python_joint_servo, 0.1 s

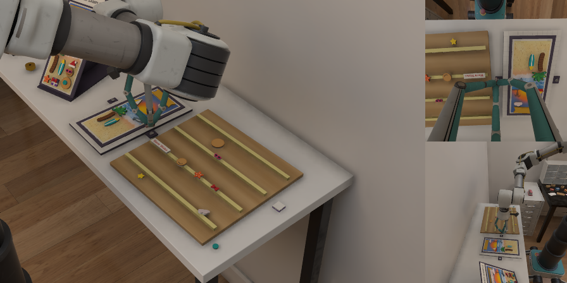R joints 61 15 -99 97 59 -79 25, 458 67 51, 0 0 -100, 45 89 -1, 2, tips 0 -6 198, 7 5 199, -7 3 198. Torso joints 531. Base. Camera -70 -912 925, 45 62 -65, 81 -59 0
arm.servo_j([1.062, 0.261, -1.734, 1.699, 1.034, -1.372, 0.435])
arm.gripper.move(0.002)
arm.move_thumb(0.000, -0.006, 0.198)
arm.move_index(0.007, 0.005, 0.199)
arm.move_middle(-0.007, 0.003, 0.198)
torso.move(0.531)
base.move(0.000, 0.000, 0.000)

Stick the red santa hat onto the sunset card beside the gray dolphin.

arm.servo_j([0.991, 0.211, -1.671, 1.687, 0.972, -1.447, 0.935])
arm.gripper.move(0.000)
arm.move_thumb(0.000, -0.002, 0.197)
arm.move_index(-0.001, 0.000, 0.196)
arm.move_middle(0.001, -0.001, 0.195)
